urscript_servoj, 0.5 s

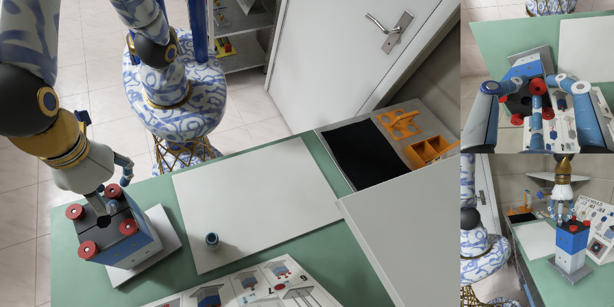R joints 52 12 32 102 -6 68 -74, 436 -163 1083, 1 1 -100, 55 83 1, 36, tips 0 -26 147, 22 13 147, -22 13 146. Torso joints 539. Base. Camera 671 -16 1535, -46 19 -87, 33 94 3
servoj([0.9001, 0.2080, 0.5590, 1.7822, -0.1101, 1.1816, -1.2933])
rq_move(191)
set_thumb([0.000, -0.026, 0.147])
set_index([0.022, 0.013, 0.147])
set_middle([-0.022, 0.013, 0.146])
set_torso([0.539])
set_base([0.000, 0.000, 0.0000])

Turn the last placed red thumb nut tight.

servoj([1.0553, 0.2263, 0.7391, 1.7824, -0.1532, 1.1876, -2.4506])
rq_move(210)
set_thumb([0.000, -0.020, 0.147])
set_index([0.017, 0.010, 0.147])
set_middle([-0.018, 0.011, 0.146])
set_base([0.000, 0.000, 0.0005])
